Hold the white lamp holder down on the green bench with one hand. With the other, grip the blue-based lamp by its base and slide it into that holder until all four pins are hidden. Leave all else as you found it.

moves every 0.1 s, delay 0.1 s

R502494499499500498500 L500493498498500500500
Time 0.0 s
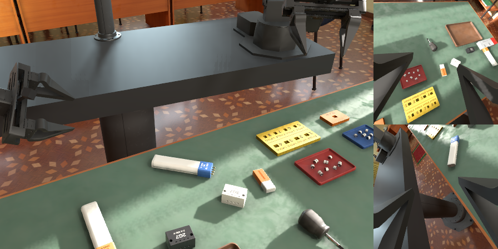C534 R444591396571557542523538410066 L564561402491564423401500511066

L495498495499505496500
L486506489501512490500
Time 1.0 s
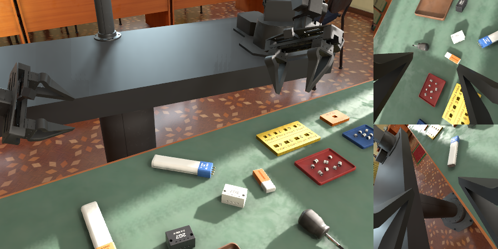C534 R444591396571557541523537410066 L549578393483575436452550572066

L477521483495547464500
L479520485494548465500
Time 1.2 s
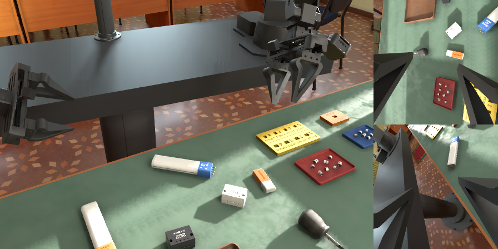C534 R444591396571557541523537410066 L546582391483578439483558579066

L480519486494549465500
L482519486493549466500
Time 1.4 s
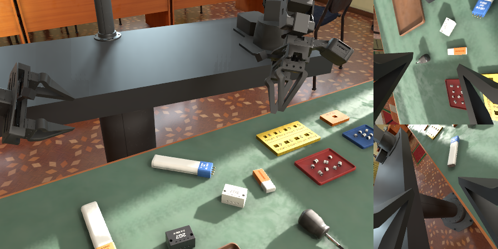C534 R444591396571557541523537410066 L543586389482579442516561578066

L482519486493549466500
L483518486493549467500
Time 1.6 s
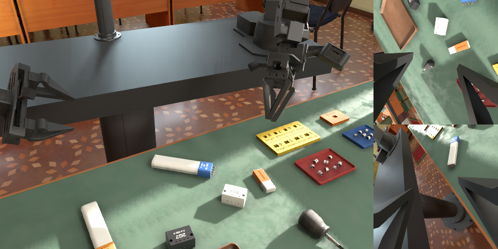C534 R444591396571557541523537410066 L540590388482581444547557567066

L483517486493549467500
L483517487492550468500
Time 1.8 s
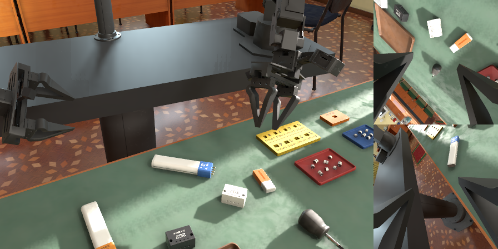C534 R444591396571557541523537410066 L538593386482582446572548549066

L483517487492550468500
L483518488492551469500
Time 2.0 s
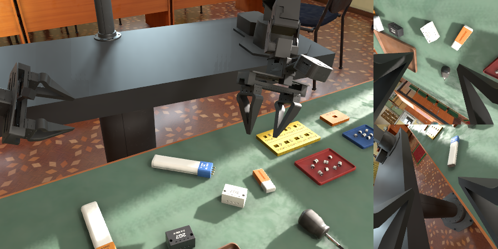C534 R444591396571557541523537410066 L536597385482584448590535525066

L484517488493547471500
L486515489494540476500
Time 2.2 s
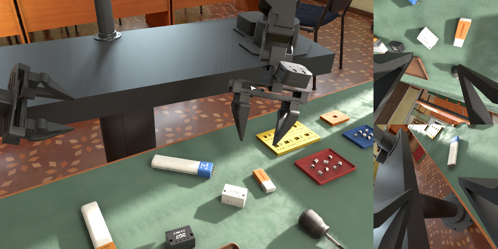C534 R444591396571557541523537410066 L534600384483585450598518497066

L489512491496528483500
L491508492
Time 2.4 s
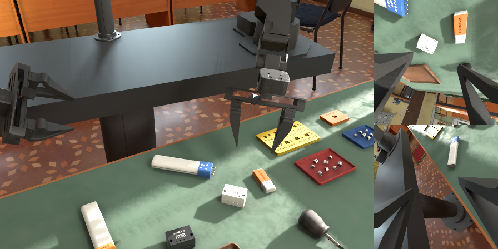C534 R444591396571557541523537410066 L532603383483586451597505476066

L494504494499508496500
hold
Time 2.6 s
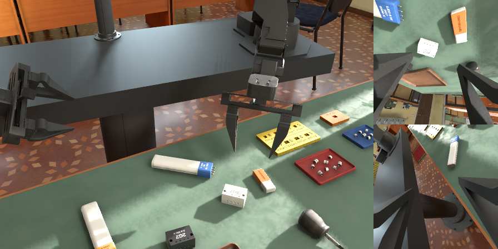C534 R444591396571557541523537410066 L531605382484586452595500468066

hold
hold
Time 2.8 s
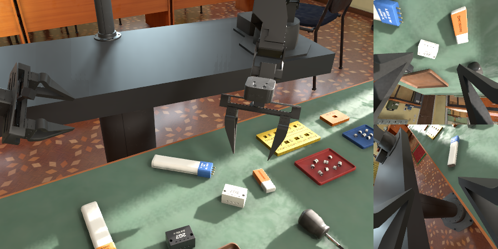C534 R444591396571557541523537410066 L531606382484587453594499466066

hold
L492496488498500500500
L486498481497500500500
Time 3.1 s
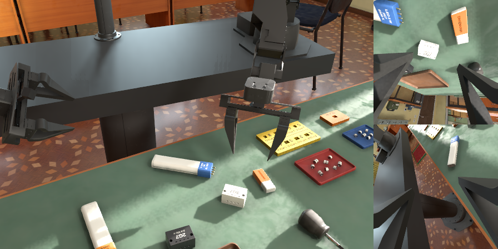C534 R444591396571557541523537410066 L531606382483587453594499466066

L480504476496501500500
L478510475
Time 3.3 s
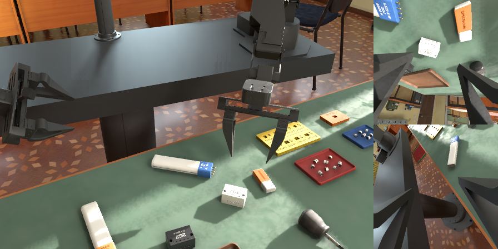C534 R444591396571557541523537410066 L529607380484586452594499466066

L480516476496502500500
L483520477495501501500
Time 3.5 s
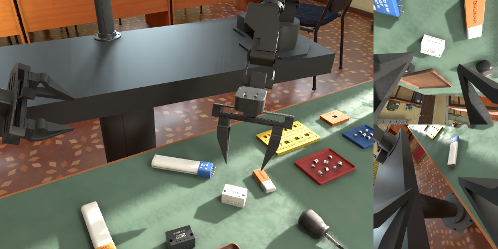C534 R444591396571557541523537410066 L526609377484586452594498466066

L487521480
L491519483
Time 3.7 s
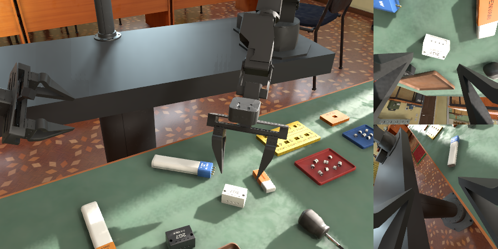C534 R444591396571557541523537410066 L524613374484585451594498465066

L494515486
L495510489
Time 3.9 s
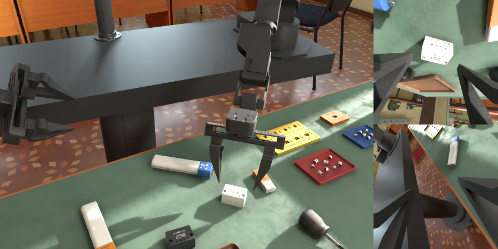C534 R444591396571557541523537410066 L523618372483585450594498465066

hold
L497498492
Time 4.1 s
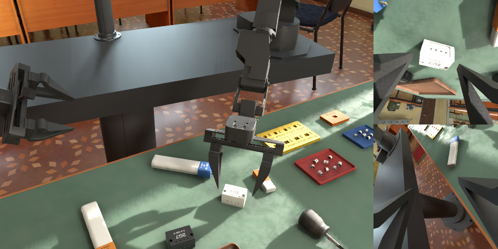C534 R444591396571557541523537410066 L523620372483585450594498465066

hold
hold
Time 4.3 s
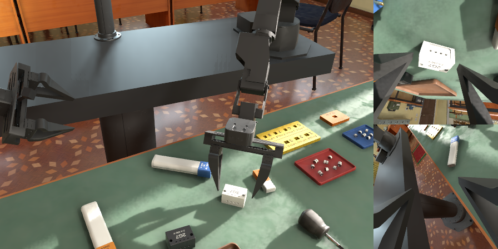C534 R444591396571557541523537410066 L523621371483585450594498465066

hold
L497493494498500501460
L497493494498500501460
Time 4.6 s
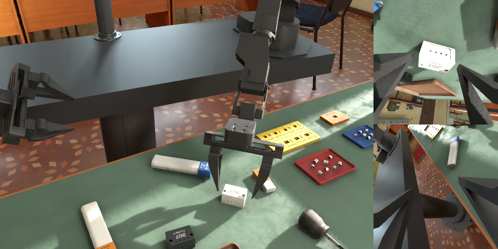C534 R444591396571557541523537410066 L523621371483585450594498465066

L497493494498501501460
L498493494498501500490
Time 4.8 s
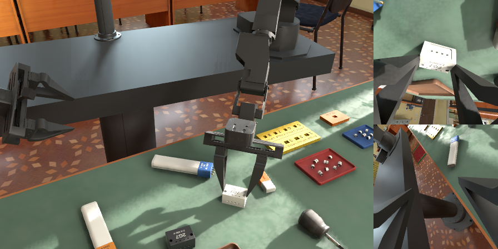C534 R444591396571557541523537410066 L522621371483585450594498465044

L498493494498500500490
L498493494498500500490
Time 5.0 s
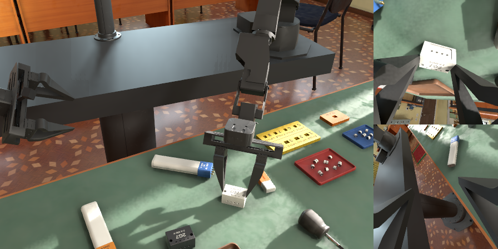C534 R444591396571557541523537410066 L522621371483585450594498465044

hold
hold
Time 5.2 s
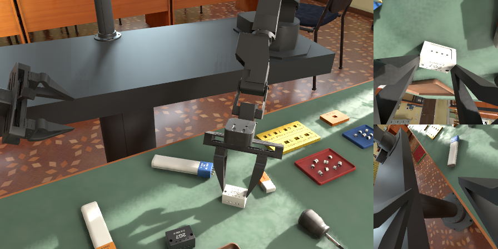C534 R444591396571557541523537410066 L522621371483585450594498465044

L491486495497502501500
L480472494496507502500
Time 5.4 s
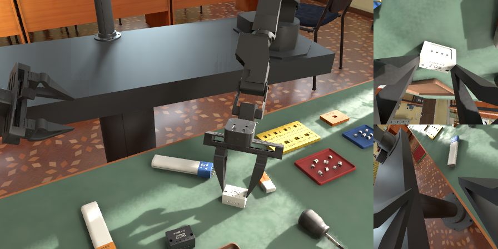C534 R444591396571557541523537410066 L522621371483585450594498465044

L467467495496511502500
L455468497496514502500
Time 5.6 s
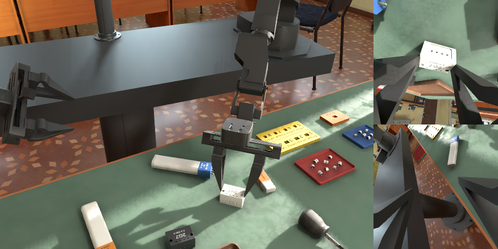C534 R444591396571557541523537410066 L521621372482585451592497461044

L446472499496515502500
L442478502497515502500
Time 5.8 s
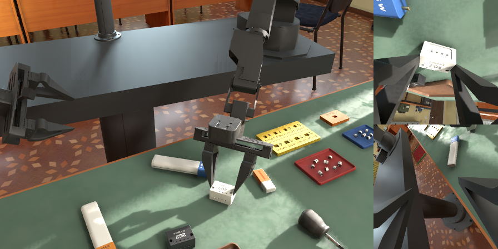C534 R444591396571557541523537410066 L515620373478585453589498455044

L441487505498515501500
L442496508500515501500
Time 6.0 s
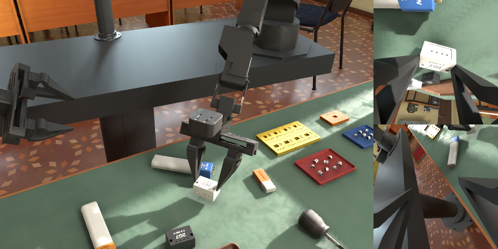C534 R444591396571557541523537410066 L506617373474585454585498448044

L443503510500516500500
L443502510500516500500
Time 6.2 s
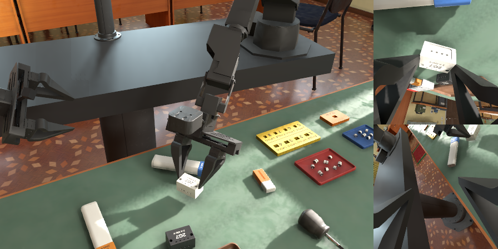C534 R444591396571557541523537410066 L498618375471585457581498441044

L445500507499515501500
L451499505499514501500
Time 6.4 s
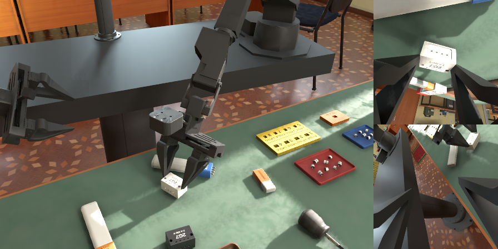C534 R444591396571557541523537410066 L490619378467586460575498434044

L460499502499512501500
L470500500499510501500
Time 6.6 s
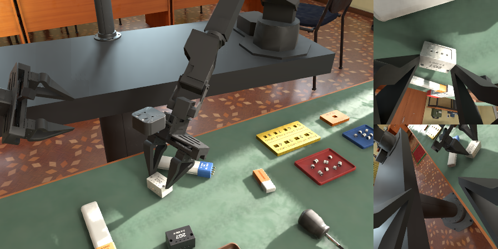C534 R444591396571557541523537410066 L483620379465586463570498429044

L479499498498507501500
hold
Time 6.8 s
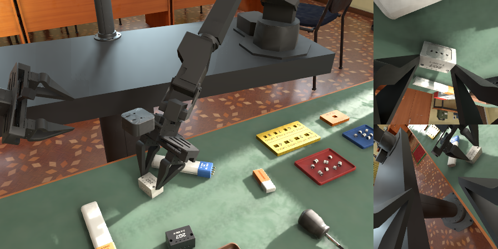C534 R444591396571557541523537410066 L479621379463586465566498425044

L492497498499502501500
hold
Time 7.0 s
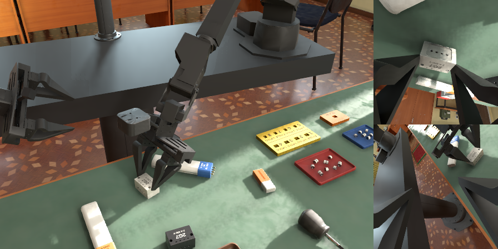C534 R444591396571557541523537410066 L478621379462585465565497424044

hold
hold
R515496490496497498500 L496497499499501501522
